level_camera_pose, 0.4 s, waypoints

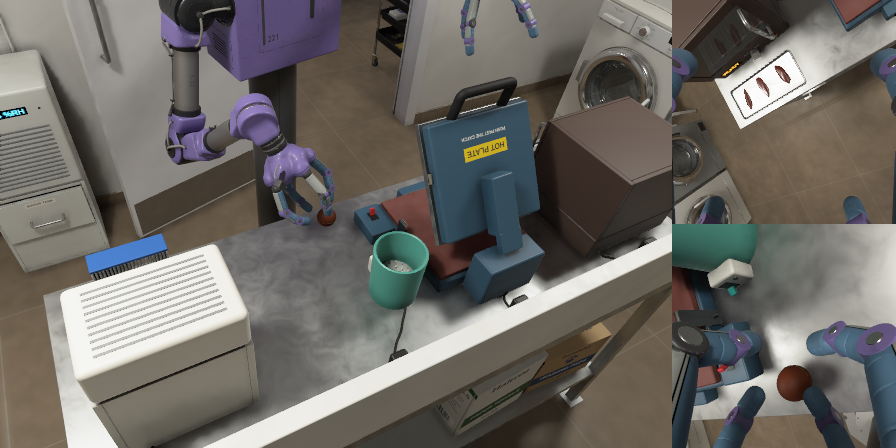R 6 896 906, 54 82 -20, -57 52 64, 64, tips 0 -42 179, 42 0 179, 0 42 179, -41 0 179. L 467 619 1317, 37 90 -23, -75 14 -65, 195, tips 0 110 179, 110 0 179, 0 -110 179, -110 0 179. Camera 1881, 4 72 69, 100 -6 0
R501724476554582480443552564064t500500500i500500500m500500500r500500500 L617655579537590477425514435195t500500500i500500500m500500500r500500500

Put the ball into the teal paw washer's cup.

R499729489550586492433544559064
